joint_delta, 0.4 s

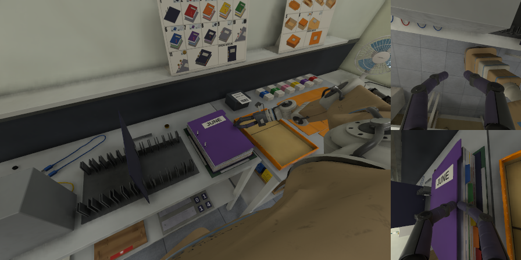R joints 60 75 -125 55 40 51 -112, 390 -543 78, 61 57 -56, -14 -61 -78, 1, tips 0 -7 145, 0 10 147. L joints 162 46 -147 110 -81 41 -137, 319 408 349, 0 0 -100, 0 -100 0, 30, tips 0 24 146, 0 -23 147. Torso joints 541. Base. Head -37 46. Camera 82 -50 606, 56 -41 -72, -60 -80 0

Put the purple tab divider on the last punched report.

R731546347620298445333519t500489501i500509499 L500499500499500501499501i500500500 B500500500 E501500
